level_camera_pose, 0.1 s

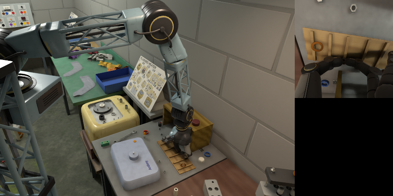R 184 863 847, 6 100 3, -50 0 87, 5, tips 0 -16 158, 30 125 156, 0 13 160, -30 125 157. Camera 878, 0 52 85, 100 0 0
R546716462506600503450500587005t500500500i500500500m500500500r500500500

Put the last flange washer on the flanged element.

R546716461506600503450500587003t500500498i500496504m500497497r500496504
